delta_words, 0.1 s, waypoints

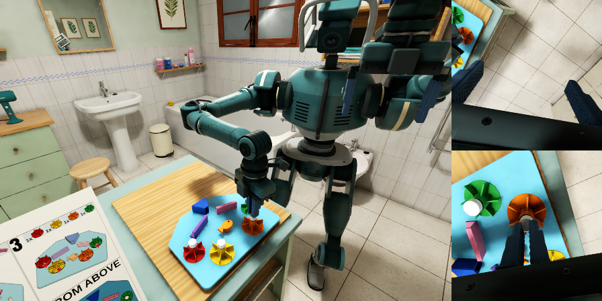R 57 437 440, -1 100 0, 54 0 -84, 9. L 295 144 394, 0 100 0, 90 0 -43, 110. Base. Camera 527, -2 48 88, 100 5 0

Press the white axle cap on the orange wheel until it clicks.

R right 0 tipaway 0 close 9 L up 1 B500500500
